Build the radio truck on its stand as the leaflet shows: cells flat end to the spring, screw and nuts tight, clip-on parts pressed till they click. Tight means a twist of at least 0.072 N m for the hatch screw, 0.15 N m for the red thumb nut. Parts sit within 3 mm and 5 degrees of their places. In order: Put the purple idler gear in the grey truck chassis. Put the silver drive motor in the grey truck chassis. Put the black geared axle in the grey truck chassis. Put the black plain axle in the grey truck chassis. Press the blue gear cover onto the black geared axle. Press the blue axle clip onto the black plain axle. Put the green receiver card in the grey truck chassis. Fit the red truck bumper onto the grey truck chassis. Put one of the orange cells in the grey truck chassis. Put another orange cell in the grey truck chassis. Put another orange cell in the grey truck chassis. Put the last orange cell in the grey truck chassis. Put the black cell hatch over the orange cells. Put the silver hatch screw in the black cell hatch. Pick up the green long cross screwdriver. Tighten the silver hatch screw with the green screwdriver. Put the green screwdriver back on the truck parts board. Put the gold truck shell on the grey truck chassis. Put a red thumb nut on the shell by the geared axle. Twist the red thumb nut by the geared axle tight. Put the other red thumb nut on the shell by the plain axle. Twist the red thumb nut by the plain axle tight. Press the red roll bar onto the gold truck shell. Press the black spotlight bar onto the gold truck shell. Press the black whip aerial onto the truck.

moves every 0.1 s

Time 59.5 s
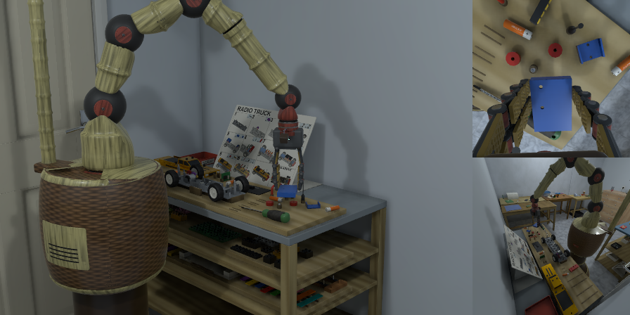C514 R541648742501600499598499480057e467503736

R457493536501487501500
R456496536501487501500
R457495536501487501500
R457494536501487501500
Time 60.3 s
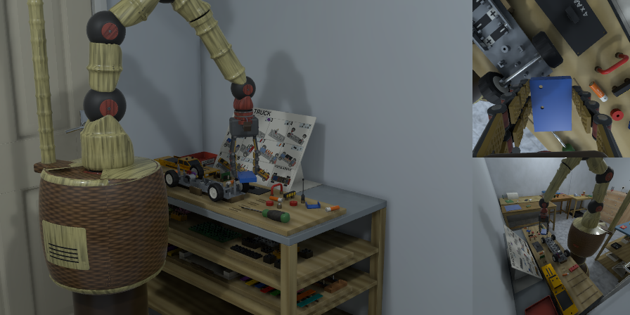C514 R504644775501600500598499519057e446492748

R457495536501487501500
R456495536501487501500
R456495537501487501500
R457495537501487501500
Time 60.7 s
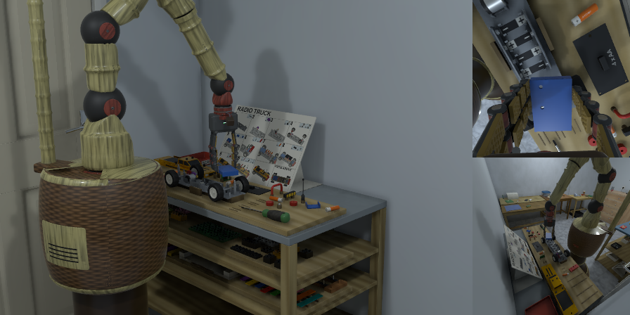C514 R487643790501600500593499537057e436489753

R457495537501487501500
R457495537501487501500
R457495537501487501500
R458495537501488501500
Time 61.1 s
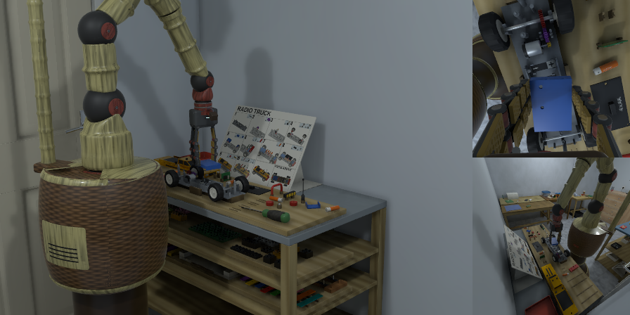C514 R471642803501600500586499551057e428488759

R458496537501488502500
R459502535501487502500
R463510532501488501500
R473518523501492501500
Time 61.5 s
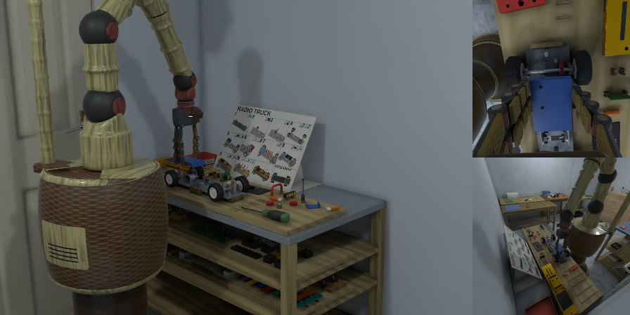C514 R455643818500600500576500566057e422489766

R485520512501496501500
R495513504
hold
R501499499
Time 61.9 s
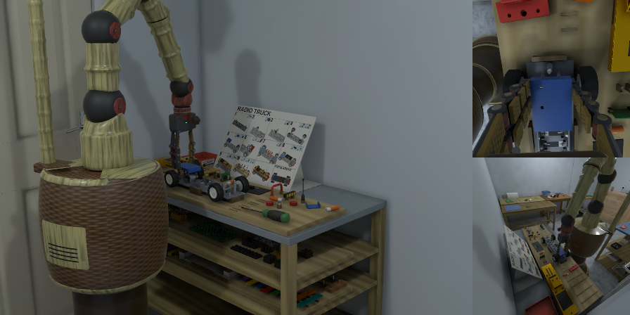C514 R451649821499600500573500568057e422492770

hold
hold
hold
hold
R502498499
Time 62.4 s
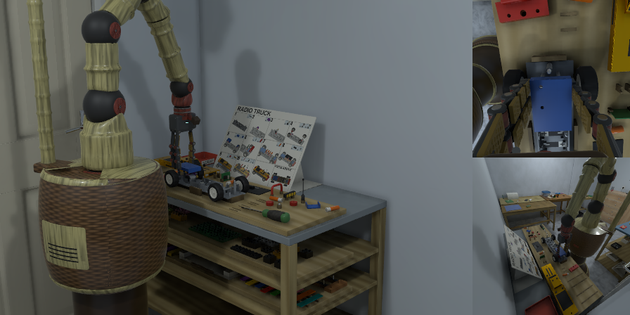C514 R451649821499600500573500568057e423492771

hold
hold
R500499499
hold
R499501499
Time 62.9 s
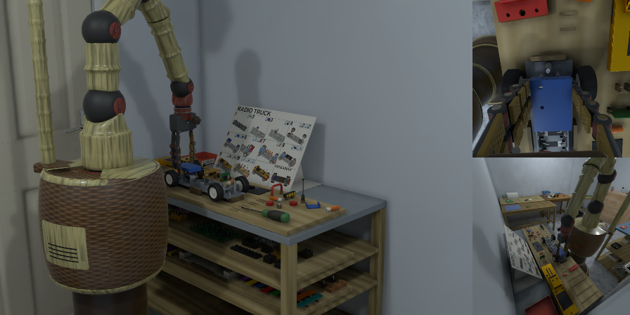C514 R451649822499600500573500568057e423492771

R498505500499499499500
R498508500
R499509500
R500508499
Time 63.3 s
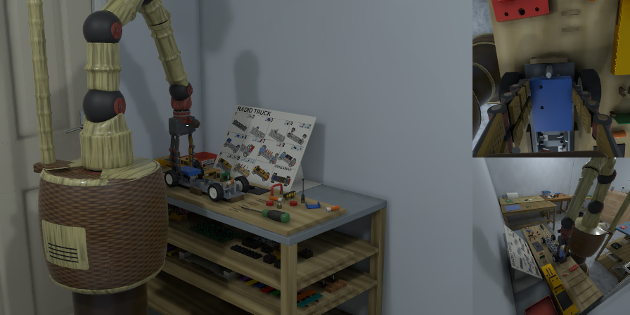C514 R450652822500600499573500569057e423494774

R501507499
R501505499
hold
hold
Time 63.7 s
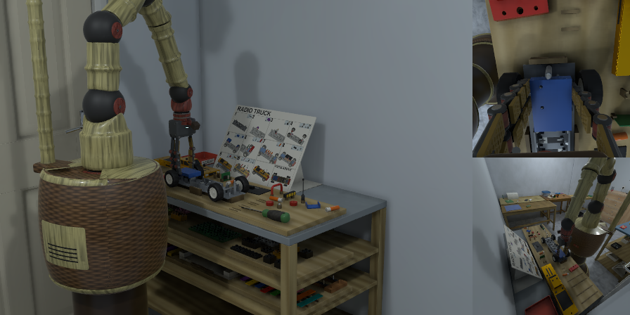C514 R450654822501600500573500569057e424495775

R500505499
R500508499
R500511499
R500513499
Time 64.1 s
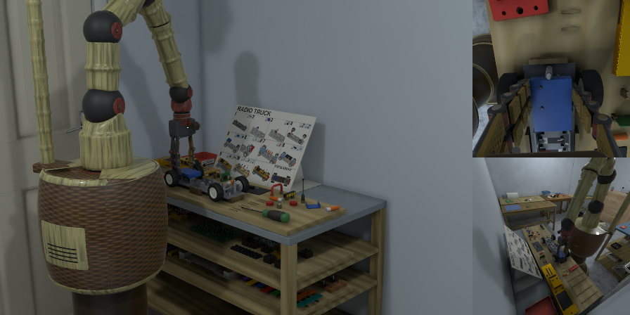C514 R450654822500600499573500569057e424496775

hold
hold
R500509498
R500505498
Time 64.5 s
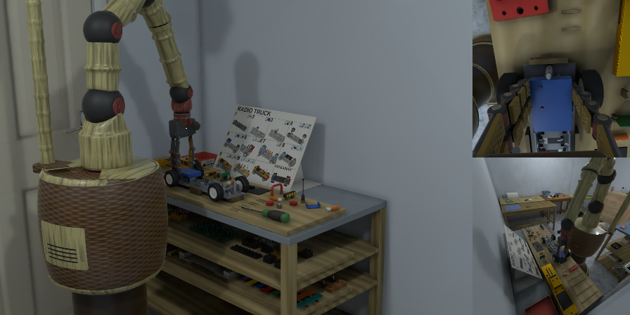C514 R450654822500600499573500569057e425496776

R500501498
R500498498
R500497498
R500497498500500499500
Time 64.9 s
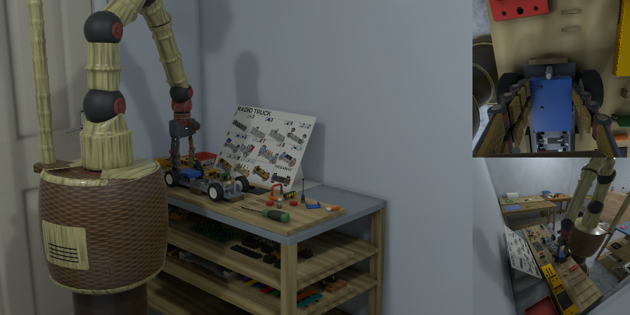C514 R450654822500600499573500569057e424495775

hold
hold
R500499499
R500501499
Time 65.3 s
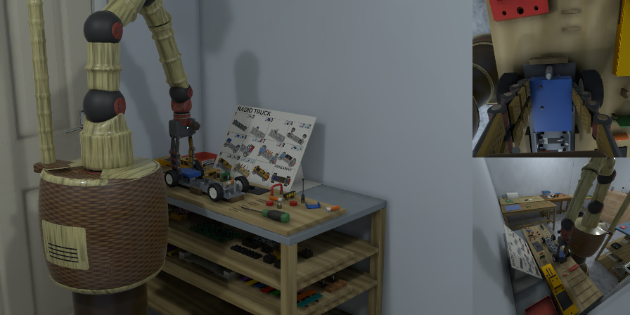C514 R450654822500600500573500569057e424495775

hold
hold
R500501499500500499510
R500501499500500499505
hold
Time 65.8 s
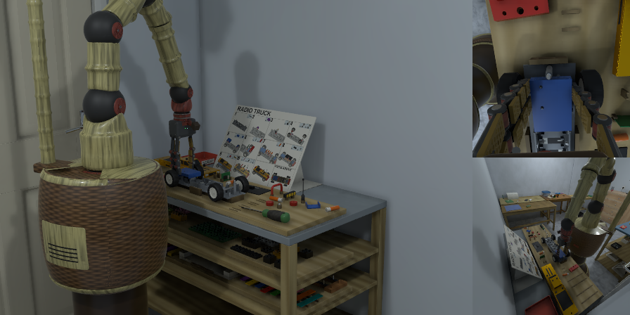C514 R450654822500600499573500569058e424495775

hold
hold
hold
hold
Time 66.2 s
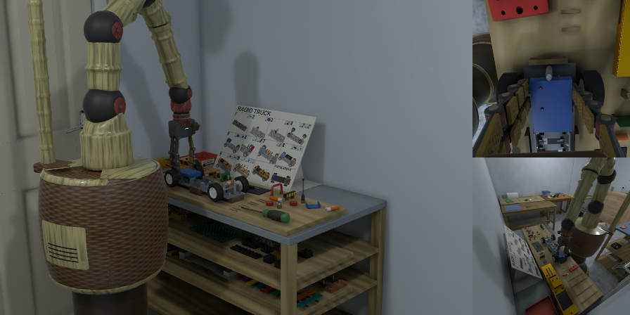C514 R450655822501600499573500569062e424495775

hold
hold
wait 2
R501490499
R502480498
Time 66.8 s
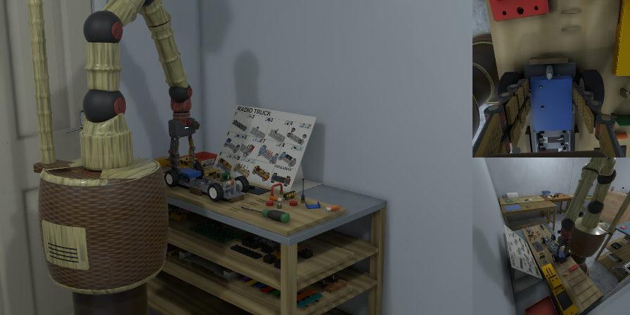C514 R450654822501600499573500569062e424495775

R507469495500502500500
R514464489500503500497
R528470481500506500500
R541481473500508501500
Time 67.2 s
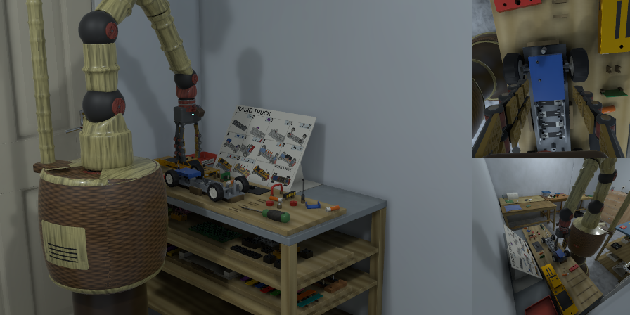C514 R458641817501600500577499564061e422488765

R548492469499509501500
R550498468499509500500
R549500468499509499500
R549500468500510499500
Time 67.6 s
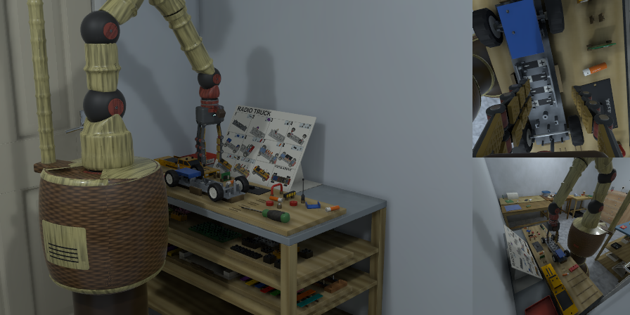C514 R476640806499600500583501555059e430488760

R548500467499510499500
R549500467499509499500
R549500468499509498500
R549500468499509498500
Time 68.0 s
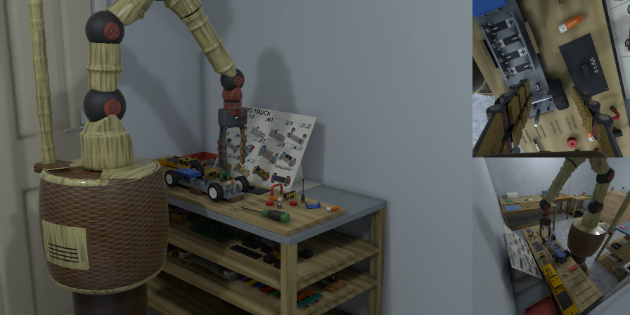C514 R496640793499600500590501544059e440490756

R548501468499510499500
R548501468499510499500
R549500469500510499500
R549500469500509499500
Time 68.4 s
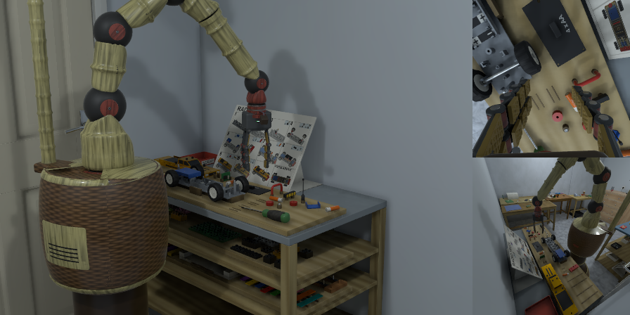C514 R517641780499600500595501531059e451494751

R548500468499509499500
R547500468499509499500
R548500469499510499500
R548501469499510499500
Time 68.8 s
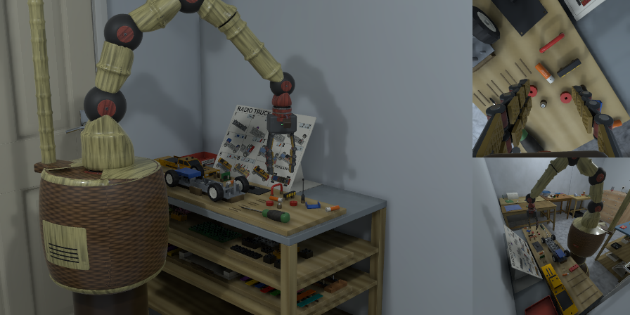C514 R539641765499600500599501516059e463500746

R548502469499509499500
R546505469500509499500
R542516472500508498500
R534527477500507498500
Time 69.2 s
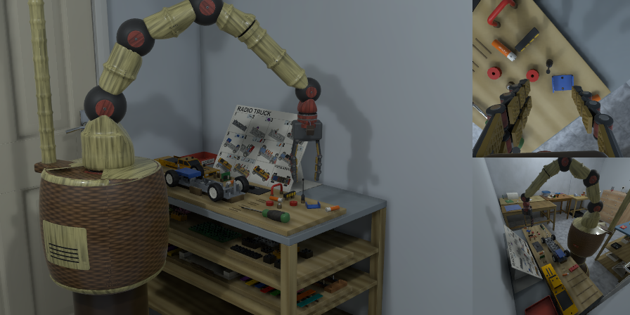C514 R558646753499600501600501504059e476509741

R521531486499504499500
R510527493499502499500
R501516499
R498505500
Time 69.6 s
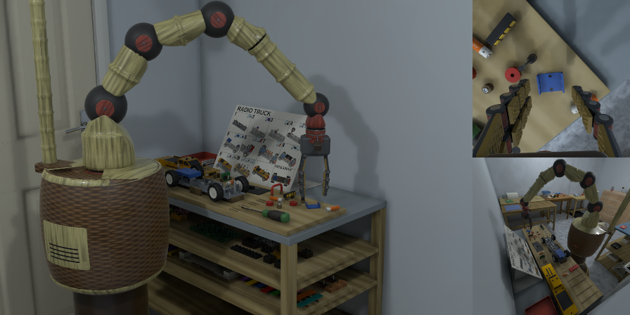C514 R562656751499600500600501501059e483518740

hold
hold
hold
hold
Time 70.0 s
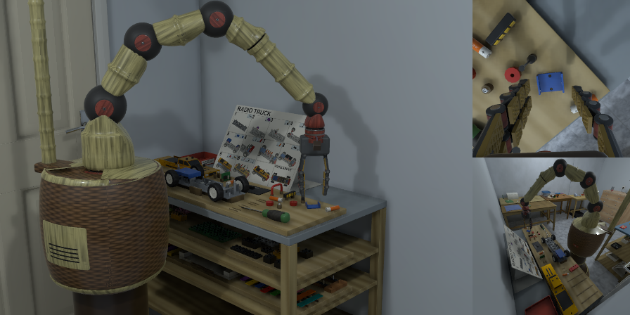C514 R562656751500600500600500501059e483518740

R498498500
hold
hold
R498498500
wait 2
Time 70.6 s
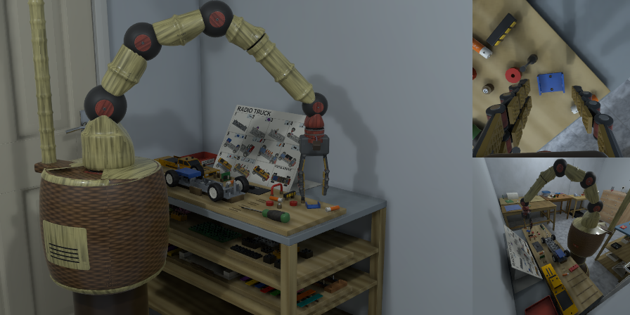C514 R562656751500600500600500502059e483518741

R499504500500498500500
R499510500500497500500
R498514501500496500500
R498514501501496499500
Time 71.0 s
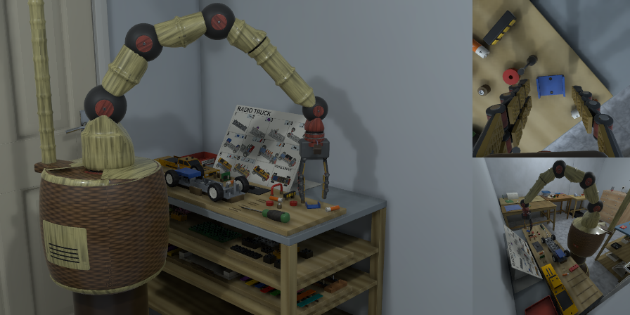C514 R562660751499600500600501505059e484520741

R498513501501497499500
R499510499
R499504499500499500500
hold
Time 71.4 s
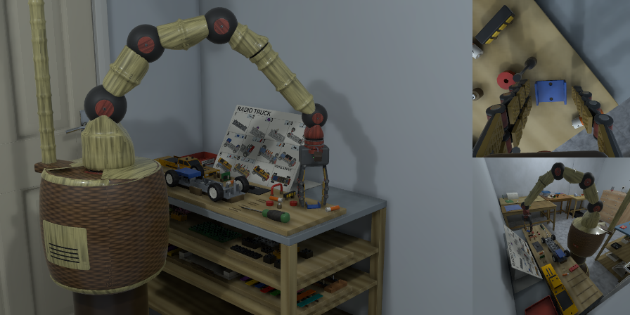C514 R562665751500600500600500508059e486523741

hold
R499498500500500499460
R499498500500500499460
R499498500500500500460
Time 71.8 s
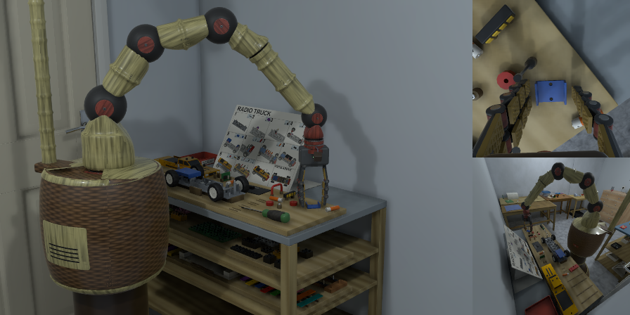C514 R562665751500600500600500509059e486523741

hold
R499498500500500500460
R498498500500500500460
R498498500500500500460
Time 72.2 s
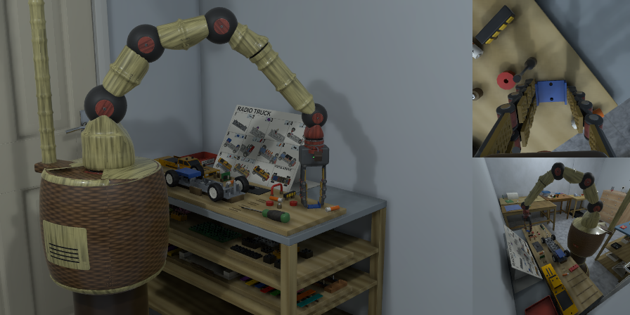C514 R562665751500600500600500509044e486523741

R499499499500500500490
R499498499500500500490
R499498499500500500490
hold
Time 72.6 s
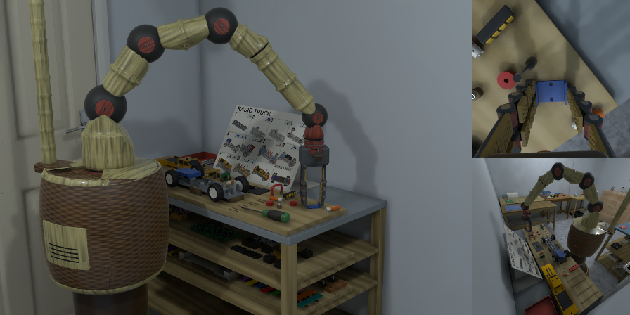C514 R562665751500600500600500509043e486523741

hold
hold
hold
hold
hold
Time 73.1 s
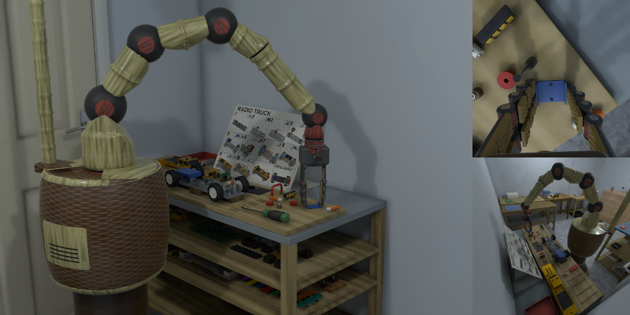C514 R562665751500600500600500509043e486523741

R498498500
hold
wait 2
R499488499
R498476499
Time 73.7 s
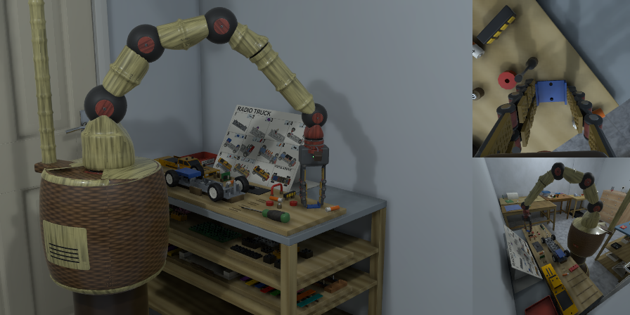C514 R562664751500600500600500509043e486522741

R495461501
R489454503500498500500
R480452507500495500500
R470457510500492501500
